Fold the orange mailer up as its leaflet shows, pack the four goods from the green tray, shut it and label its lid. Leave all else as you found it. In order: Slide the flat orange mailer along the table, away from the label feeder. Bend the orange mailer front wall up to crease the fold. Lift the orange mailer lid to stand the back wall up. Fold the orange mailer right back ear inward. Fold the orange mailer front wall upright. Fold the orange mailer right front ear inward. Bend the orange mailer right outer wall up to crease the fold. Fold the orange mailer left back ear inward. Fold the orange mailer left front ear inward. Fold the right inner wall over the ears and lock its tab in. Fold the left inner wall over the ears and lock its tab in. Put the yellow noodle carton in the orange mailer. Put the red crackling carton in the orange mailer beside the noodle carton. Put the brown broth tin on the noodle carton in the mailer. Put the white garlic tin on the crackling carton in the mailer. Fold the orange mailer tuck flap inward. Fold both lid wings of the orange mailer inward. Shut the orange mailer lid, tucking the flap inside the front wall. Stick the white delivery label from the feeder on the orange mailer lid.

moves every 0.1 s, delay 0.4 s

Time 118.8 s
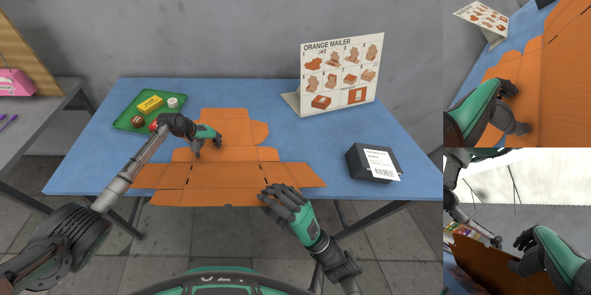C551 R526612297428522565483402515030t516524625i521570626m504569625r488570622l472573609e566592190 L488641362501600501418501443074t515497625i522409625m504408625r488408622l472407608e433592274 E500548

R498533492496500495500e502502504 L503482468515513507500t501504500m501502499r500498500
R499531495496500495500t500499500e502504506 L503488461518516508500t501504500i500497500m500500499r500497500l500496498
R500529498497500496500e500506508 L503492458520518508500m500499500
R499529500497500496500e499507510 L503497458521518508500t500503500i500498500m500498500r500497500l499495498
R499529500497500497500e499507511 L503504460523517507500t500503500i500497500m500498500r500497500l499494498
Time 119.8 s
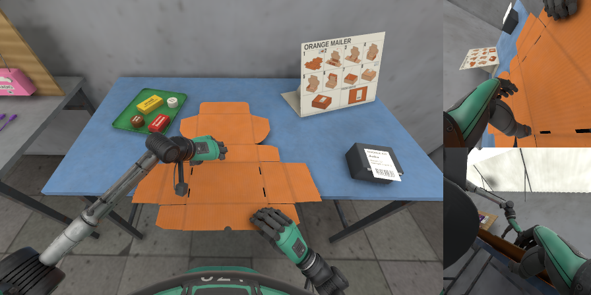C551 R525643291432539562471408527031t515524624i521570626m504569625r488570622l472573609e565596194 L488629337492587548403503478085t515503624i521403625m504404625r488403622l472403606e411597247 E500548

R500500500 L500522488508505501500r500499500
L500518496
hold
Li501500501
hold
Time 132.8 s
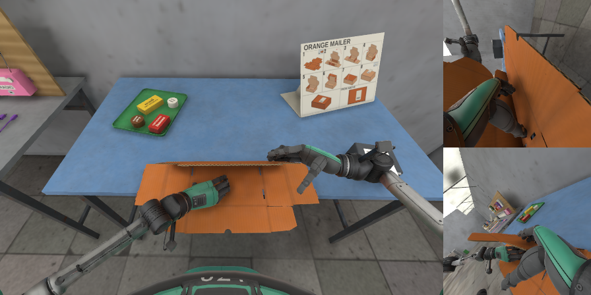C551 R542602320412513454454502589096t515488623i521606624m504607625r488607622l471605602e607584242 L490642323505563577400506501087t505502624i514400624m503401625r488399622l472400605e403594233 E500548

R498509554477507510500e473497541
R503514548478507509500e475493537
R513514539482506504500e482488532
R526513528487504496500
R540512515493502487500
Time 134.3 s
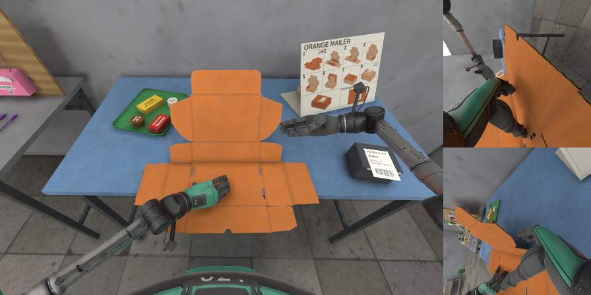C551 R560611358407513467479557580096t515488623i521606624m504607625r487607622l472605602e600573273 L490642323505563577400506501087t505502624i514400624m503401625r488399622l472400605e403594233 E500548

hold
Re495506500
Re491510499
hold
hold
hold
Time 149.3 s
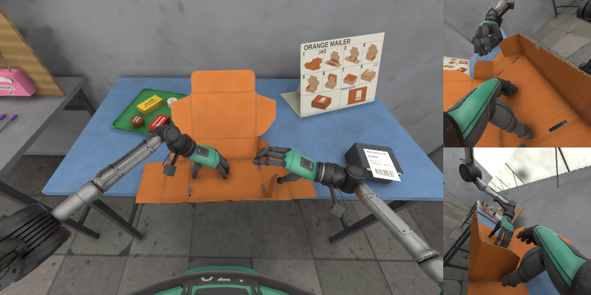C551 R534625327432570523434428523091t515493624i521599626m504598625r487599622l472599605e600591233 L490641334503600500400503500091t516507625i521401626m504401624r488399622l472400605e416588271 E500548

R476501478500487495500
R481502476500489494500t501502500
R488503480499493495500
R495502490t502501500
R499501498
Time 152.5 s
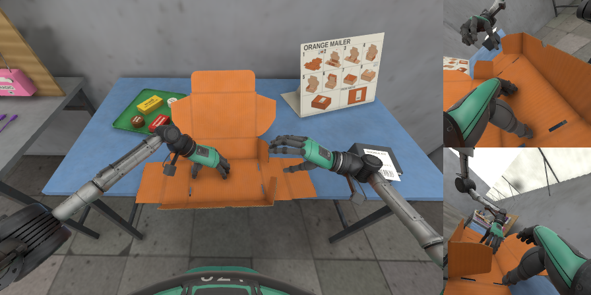C551 R545617332425562525442421520089t515495625i521599626m504598625r487599622l472599605e601590238 L490641334502600500400502500091t516507625i521401626m504401624r488399622l472400605e416588271 E500548

R516511515480519479500t500502499i500496500m500497500r500497500l500497502
R515512515482521479500t500502499i500496500
R513513515484523479500t500502499i500496499m500496500r500497500l500498501
R511514515485525480500t500501500i501500500m500499500
R511516515487526481500t500506501i500498500m500497500r500497500l500498501
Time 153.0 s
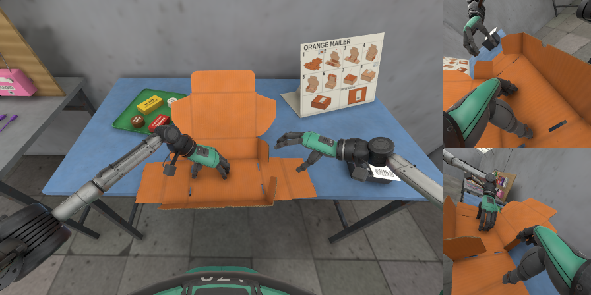C551 R557623339460591509434465566082t515499625i521596626m504596625r488595622l472596606e616571243 L490641334502600500400502500091t516507625i521401626m504401624r488399622l472400605e416588271 E500548

R511517515489528482500t500502500m500499500
R509517514491528484500t500506500i500495500m500498500
R506517509494519489500t500505500
R502519504t500501500i500499500
R501520501499502499500t500497500i500502500
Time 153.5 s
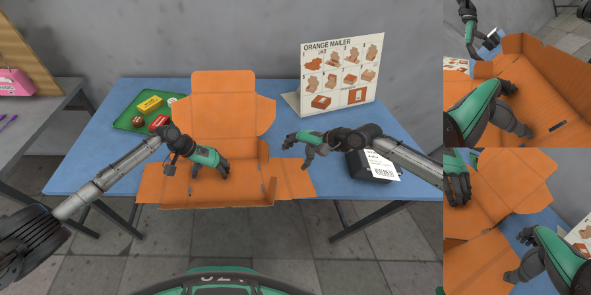C551 R564631345494600494463503593074t515503625i521592626m504592625r488592622l472594608e616568253 L490641334502600500400502500091t516507625i521401626m504401624r488399622l472400605e416588271 E500548

R499519500
R500512501
hold
R500501501
hold
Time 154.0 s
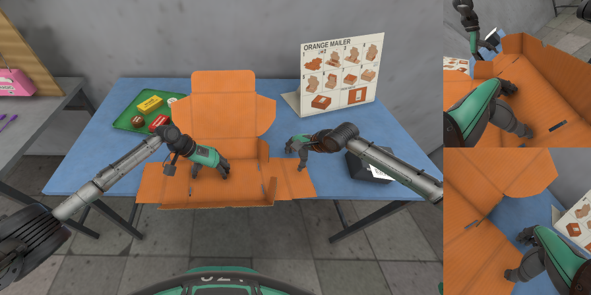C551 R566639347502599489481511597072t515504625i521590626m504591625r488591622l472593608e611574256 L490641334502600500400502500091t516507625i521401626m504401624r488399622l472400605e416588271 E500548

hold
R500501501
R500502501
R500504501
R500504501
R500503501
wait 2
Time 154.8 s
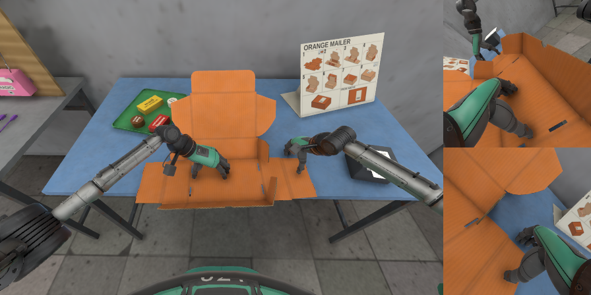C551 R566641347502599489480511597073t515503625i521591626m504591625r488591622l472593608e610574256 L490641334502600500400502500091t516507625i521401626m504401624r488399622l472400605e416588271 E500548

R500502497
R501502492
R501502488
R501502486
R501502486
R501502485i500497500m499499501
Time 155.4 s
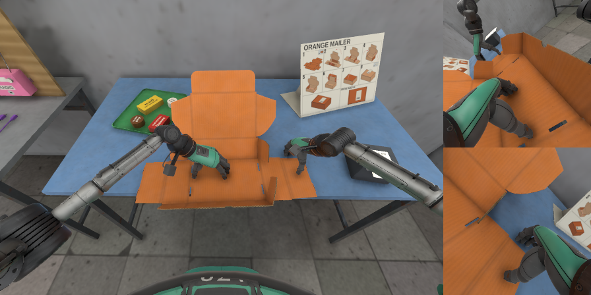C551 R566641345502599490481510598073t515503625i521591625m504591625r488591622l472593608e611574254 L490641334502600500400502500091t516507625i521401626m504401624r488399622l472400605e416588271 E500548

R500503487i500496500m500497501
Rm500496501
Ri501494501
R500503499498499500500m501495500
Ri501493501
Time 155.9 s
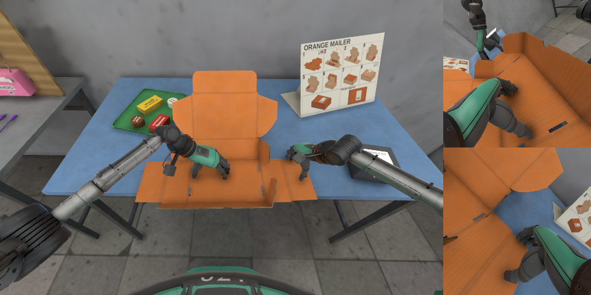C551 R567641339502600491481509598076t515503625i520594625m503593625r488591622l472593608e615571250 L490641334503600500400503500091t515507624i521401626m505401624r488399622l472400605e416588271 E500548

Rm501495500
R499502499i501492501m501495500
R499496500m501495500
R499489502
R499483504i501494500m501497500
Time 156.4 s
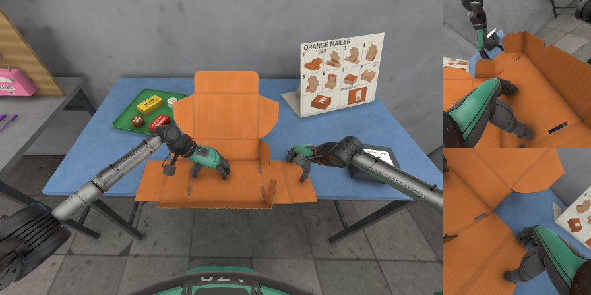C551 R567641339502600490480510598075t515503625i521593625m503592625r488591622l472593608e615571250 L490641334503600500400503501091t515507624i521401626m506401624r488399622l472400605e416588271 E500548

R499482504i500498500
R500488504i499503500m500502500
R500496503i499505500
Rm499503500
hold
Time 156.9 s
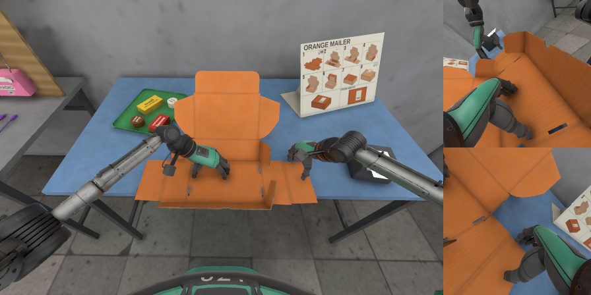C551 R567635339502599489480511597069t515503625i522586626m505587626r488591622l472593608e616569251 L490641334503600500400503501092t514507624i521401626m506401624r488399622l472400605e416588271 E500548

hold
hold
hold
R500501502
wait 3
R498500492499491510500t500498500i500503500m500503500r500502500l500502499
R495499482499482521500t500497500m500504500r500503500
R495497475503481528500t500495500i500505500m500505500r500505500l500504498
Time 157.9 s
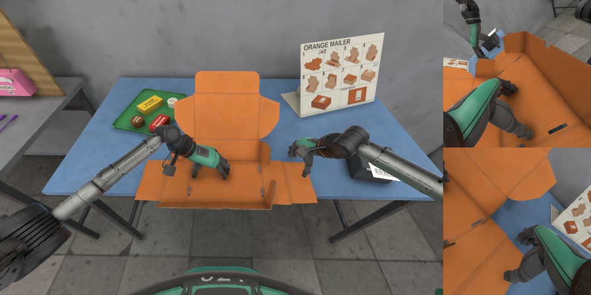C551 R567634340502599489480511597073t515503625i521590626m504590625r488591622l472593608e616569251 L490641334503600500400503501092t514508624i521401626m506401624r488399622l472400605e416588271 E500548

R493495474507485529500e513486470
R493495473512491526500t500495500i500505500m500505500r500505500l499506497e509493465
R493497473515496523500
R493499473517500520500
R493501473519503517500t500497500i500503500m500503500r500503500l499506497
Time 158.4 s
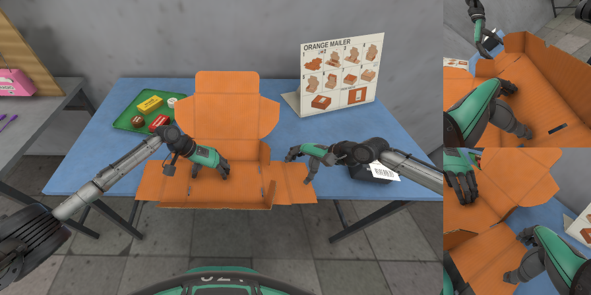C551 R563633330473596490456497590082t515498625i521595626m504595626r487596622l473594607e622562242 L490641334503600500400503501092t514508624i521401626m506401624r488399622l472400605e416588271 E500548

R494502473522507515500e463546430
R495503473525509514500t500497500i500503500m500503500r500504500l499506497e443553426
R494505474528511511500i500502500m500503500l499505497e425552432
R493508476530512509500t500497499i500502499m500503499r500503500l499505497e413547445
R492508479533512507500i500503499m500503500r500503500e409539464
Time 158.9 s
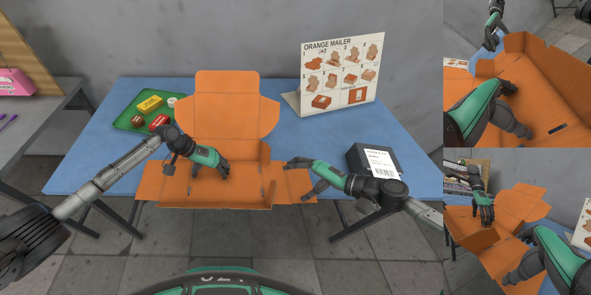C551 R557631317443580518463456582093t515493624i521601626m504600626r487601622l473597606e616571217 L490641334503600500400503501092t514507624i521401626m506401624r488399622l472400605e416588271 E500548

R490509482535512505500t500499500i500501500m500501500r500501500e414532485
R489510487537512502500t500498499i500502499m500503500r500502500l499505497e428526504
R489511492536511500500e446523519
R493508503525508499500
R497504515511504500500
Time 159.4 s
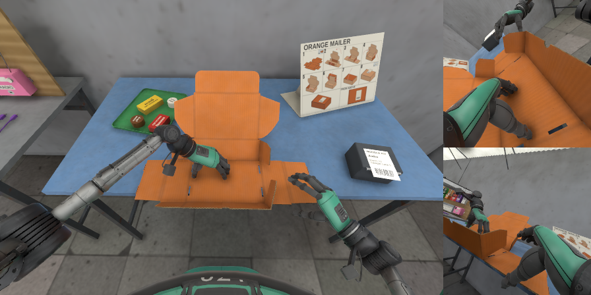C551 R554632307442549565486415551096t515489624i521604625m504605625r487605622l473600605e576593194 L490641334503600500400503501092t514507624i521401626m506401624r488399622l472400605e416588271 E500548

R500501522
R500500522500499500500
R500492517499498499500
R500481511498497498500
R497471508496496497500e514493487
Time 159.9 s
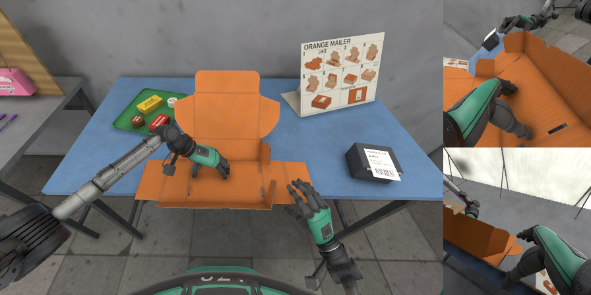C551 R551634310451522584490402519096t515488623i521601626m503607625r487607622l472601604e561601203 L490641334503600500400503501092t514507624i521401626m506401624r488399622l472400605e416588271 E500548

R493466508495494497500e518491486
R486464509494493497500t498504501e519491489
R481465509495493497500t498505502e516493492
R475470509496495497500t498507502e511495495
R470477508498496498500t499507502e505498498
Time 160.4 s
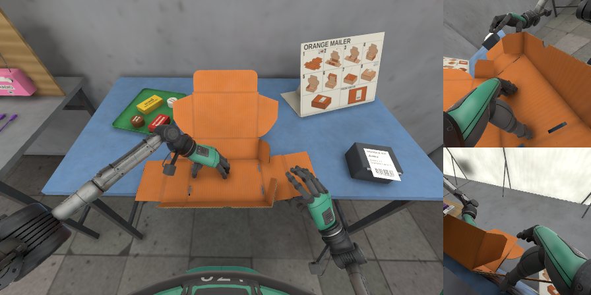C551 R550625315446528580485404523096t517484621i521601626m503607625r487607622l472601604e566599201 L490641334502600500400502500091t514507624i521401626m504401624r488399622l472400605e416588271 E500548

R466483507499498499500t499504501e498500500
R466488505t500502500e493502500
R475494503t501499499
R490498502t502497499
R513505499t504498500
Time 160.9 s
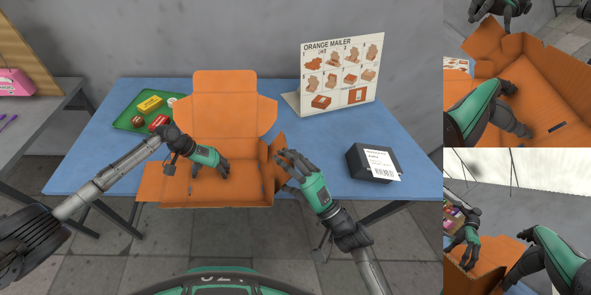C551 R537611318441535573478406528096t513487622i521601626m503607625r487607622l472601604e571597199 L490641334502600500400502500091t515507624i521401626m504401624r488399622l472400605e416588271 E500548

R533512496t505499500
R542522490501502502500
R539528486503505503500t503499500e494499496
R529530475504506503500e488497490
R519526466504505503500t500502502e486494484
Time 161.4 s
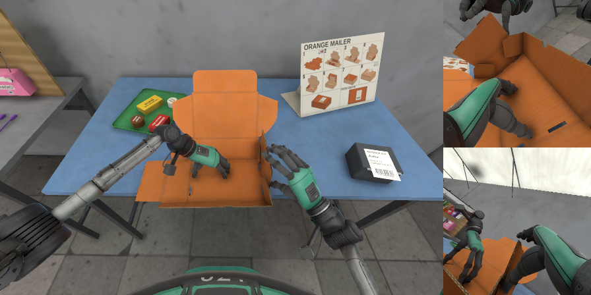C551 R537611318441535573478406527096t513484620i521601626m503607625r487607622l472602604e570597199 L490641334502600500400502500091t515507625i521401626m504401624r488399622l472400605e416588271 E500548

R510518472502504502500t499503502e489494486
R504508487t499503502e495497493
Rt499502501
hold
hold
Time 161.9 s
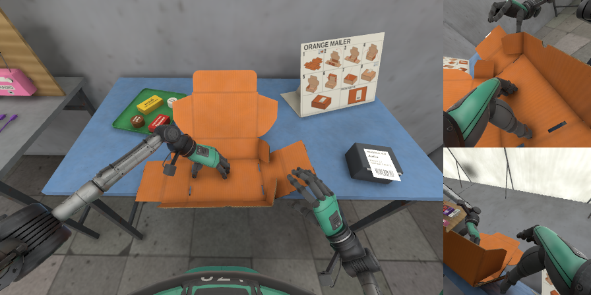C551 R550623306446528579485404523096t516486622i521601626m503607625r487607622l472602604e565595194 L490641334502600500400502500091t514507625i521401626m504401624r488399622l472400605e416588271 E500548

R496493502496490491500t500501501i500504499m501499500r500499500l500502499 L498502498
R491484503492480481500t500502501i500503499m501497500r500498500l500501499 L496494499497498502500
R489479507491475476500 L487486504493487502500t501500500
R488480509491475475500t500502501i500499500m500497500r500498500l500499501 L476478510488474501500m500502500r500501500l500501501
R485481512491475475500t500504501m500499500e573475539 L466476511485467500500t500494501i500503501m500502500
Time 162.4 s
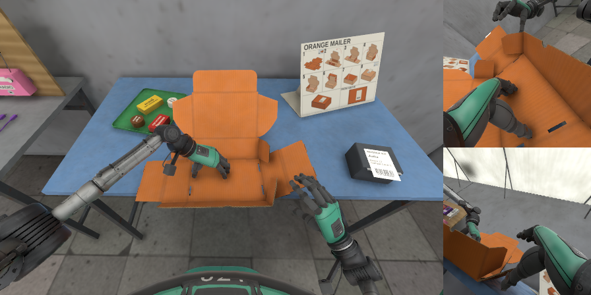C551 R550623305444531577480405524096t515488623i521602626m504606625r487607622l472602604e568595193 L490640334502600500400502500091t514506625i521401626m503400624r488399622l472400605e416588271 E500548

R482481515492476474500t500506501i500499500m500499500r500497500l500498501e570471553 L462475511484466498500t500499500i500501500r500502500
R480484519493477474500t500502500i500504499 L461475511484466497500t500496500i500502500
R480487522493478474500t500505501i500503499m500497500r500496500l500498501 L461476512483467496500t500503499i500499499m500501500l500499500
R479491524493480475500t499500500i500502499m500496500l500501500e522486575 L463478512483470495500t500499500i500501500m500502500r500501500
R479496525493481475500t500501500i500498499m500496500l499500500e496506571 L465481513483472494500t500490501i500505501m500505500r500502500l500501500
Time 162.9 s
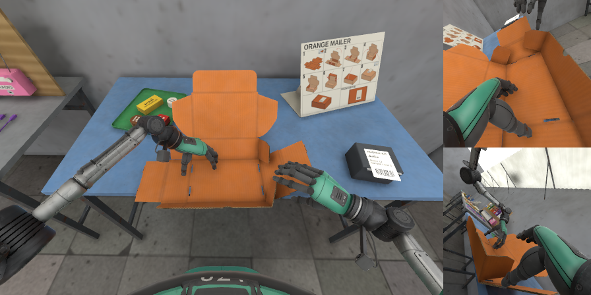C551 R542615309439567542433428519093t515493624i521598627m504603625r487603622l472602604e602584207 L478631337506598481408498460085t515502625i521402626m504401625r488400622l472402606e408585268 E500548

R472505527493483474500t500502499i500496499m500495500r500496500l500499501e473522572 L466484515482472493500t500498500i500502500m500501500l500501500
R465516530491485472500t501500500i500501500m500499500r500495500l500497502e459520577 L466485519480471492500t500492500i500504500m500502500r500502500l500501501
R460529526491491474500t500506501i500498501m500497501r500495500l500494503 L468490522478471492500t500504499i500498499m500499500
R462539519492498479500t500503500i500496500m500497500r500499500l500501500 L472494525476472492500t500504499m500501500
R468543508494504486500t500504500i500496500m500495500r500497500l500499500 L480501527475474492500t500505499i500499500r500501500
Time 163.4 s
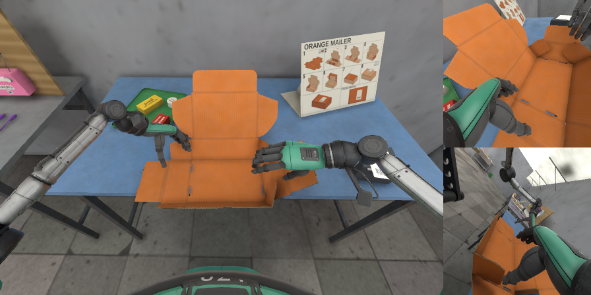C551 R534612318462591517408462499088t515495625i521598626m504599625r487599622l472601604e613578236 L462620341527589463436488424078t515498626i521405626m504405625r488402622l472403606e401582265 E500548

R477537501496507493500i500498499l500498501 L488504528474475492500l500498499
R487529498498506497500i500501500m500499500 L497510526472477492500r500502500l500501501
R495523498t500505500i500498500m500499500 L505514523470478493500t500499500i501500500r500501500l500499499
R499520499t500501500 L514517516470482494500t500497500m500501500r500502500l500503501
R500519500t500502500m500499500 L521518508471485496500t500491501i500503500m500502500r500501500
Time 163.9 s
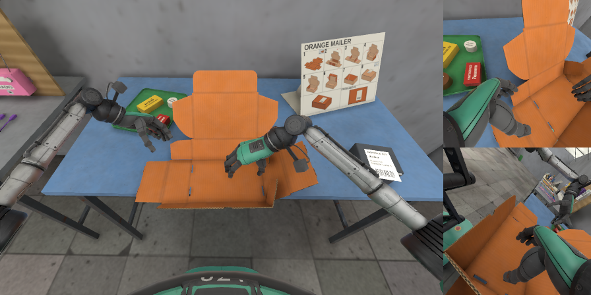C551 R517632326497600499400497496078t515501625i521594626m504593625r488593622l473595607e592587264 L449617355563561451476456414081t515501624i521405626m504405625r488404622l472403606e405578273 E500548

R500515499t500504500i500497500m500497500 L519513502478490498500t500497500i500501500m500501500
Rt500499500i501499500m500499500 L510506500t500502500i500501500
L502501500
hold
Rt500499500 Lt500501500
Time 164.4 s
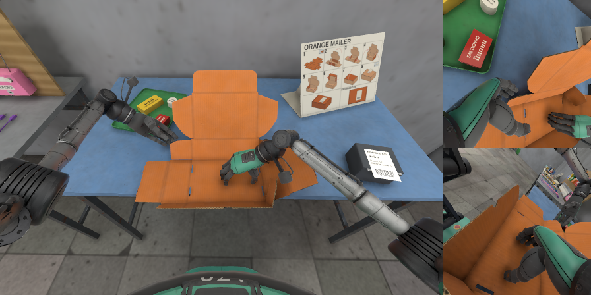C551 R516641326498600498400498499075t515503625i520593626m504592625r488592622l472594608e589589263 L456623361581530450492422438075t515496625i521407626m504407625r488406622l473408608e417574286 E500548

hold
hold
R501505500
R501507500
R502508500 L500500500
Rt500501500
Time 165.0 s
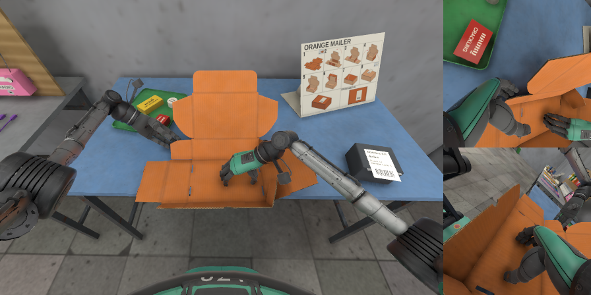C551 R516641326499600499400499499075t515502625i521591626m504591625r488592622l472594608e589589263 L458624362582528450493419442078t515500624i521407626m504407625r488406622l473408608e420573288 E500548

hold
Rt499502500m499501500
hold
R502508499 L501500498501500500500
R502509499t499502500 L502501488506501499500
R502510499 L503501476512502498500
Rm499500501 L503502467517502497500
